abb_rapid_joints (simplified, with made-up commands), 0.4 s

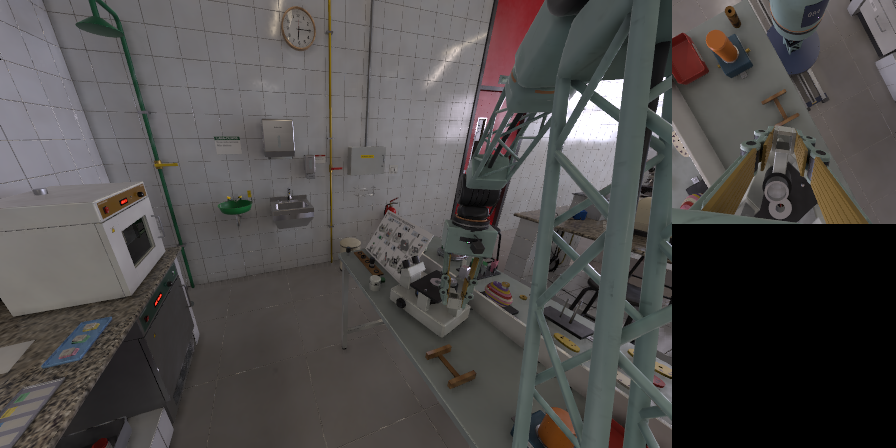R joints 38 17 118 0 49 -1, 489 -356 241, -5 4 -100, 60 80 0, 37. Torso joints 65. Base. Camera 68 179 713, 88 -30 -37, -32 -95 0
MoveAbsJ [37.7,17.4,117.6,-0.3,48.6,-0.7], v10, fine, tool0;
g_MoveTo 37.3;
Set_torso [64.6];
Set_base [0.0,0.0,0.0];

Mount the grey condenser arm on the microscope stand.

MoveAbsJ [37.9,16.6,108.6,0.4,56.0,-30.0], v300, fine, tool0;
g_MoveTo 22.3;
Set_base [0.1,0.0,0.0];
